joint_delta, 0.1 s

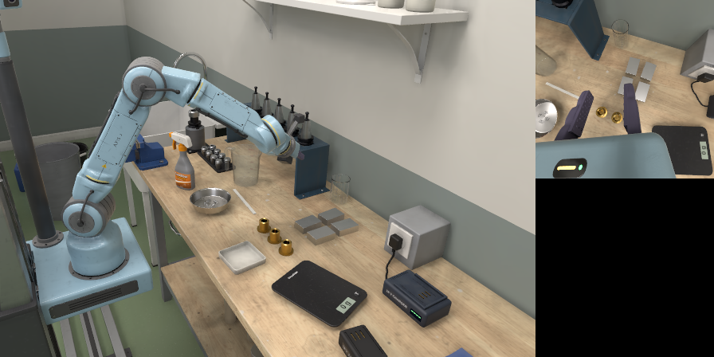R joints 28 23 6 100 59 40 61, 649 -144 1175, 75 28 -59, 45 -88 16, 47. Torso joints 563. Base. Camera -18 -1091 1693, 45 77 -46, 87 -50 2

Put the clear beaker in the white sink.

R455548506442516415595496 B500500500
